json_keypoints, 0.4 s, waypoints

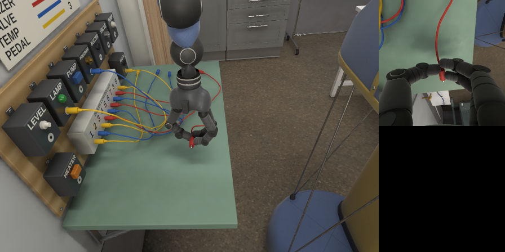R 594 24 896, 3 11 -99, -98 21 0, 2, tips 0 -15 158, 15 4 159, -15 16 161. Base. Camera 534 523 1410, 10 -73 -67, -99 -4 -9
{"arm": {"points": [590.6, 10.5, 1015.1, 604.6, 21.4, 895.9, 583.1, 26.2, 895.9], "thumb": [0.0, -14.5, 158.1], "index": [15.2, 3.6, 159.3], "middle": [-15.2, 16.3, 160.6]}, "base": [0.0, 0.0, 0.000]}

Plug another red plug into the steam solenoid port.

{"arm": {"points": [614.6, -62.1, 1076.6, 629.5, -56.2, 957.2, 612.1, -46.3, 957.2], "thumb": [0.0, 2.0, 147.6], "index": [15.2, -8.8, 151.3], "middle": [-15.2, -0.2, 152.1]}, "base": [0.1, 0.0, 0.000]}
